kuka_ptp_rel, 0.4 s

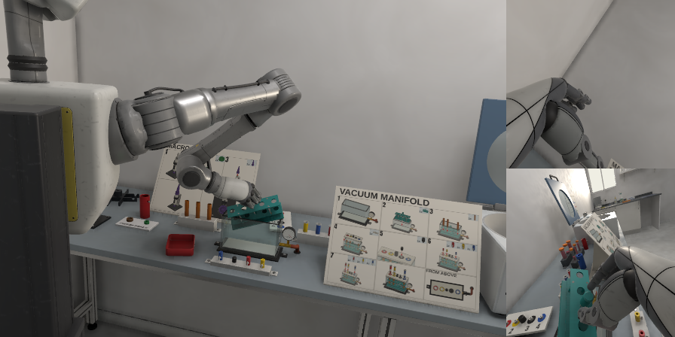R joints 87 74 -124 137 -136 112 45, 396 -485 1000, 65 -42 -63, -48 -87 9, 18, tips 15 26 134, 16 75 136, 7 47 80, -11 43 71. L joints 24 36 -31 135 -12 -49 117, 599 100 1222, 54 -83 -16, -81 -45 -38, 104, tips 9 10 133, 25 -112 135, 7 -113 135, -11 -113 131. Torso joints 775. Base. Camera -732 -347 1416, 96 -12 -27, -10 -99 7

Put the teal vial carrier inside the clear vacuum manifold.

R: PTP_REL {A1 -0.21, A2 -0.11, A3 0.05, A4 -0.27, A5 -0.13, A6 -0.13, A7 -0.04}
R: GRIP(18.4)
